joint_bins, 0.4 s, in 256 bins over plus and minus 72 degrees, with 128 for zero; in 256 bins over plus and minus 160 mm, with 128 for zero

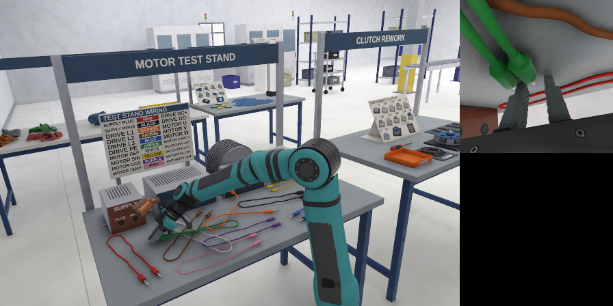R joints -25 5 114 52 43 -86, 639 408 18, 16 67 -72, -97 22 0, 21. Base. Camera -438 643 735, 82 -46 -33, -51 -86 -5

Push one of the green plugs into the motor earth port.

129 127 129 128 129 127 49 128 128 128
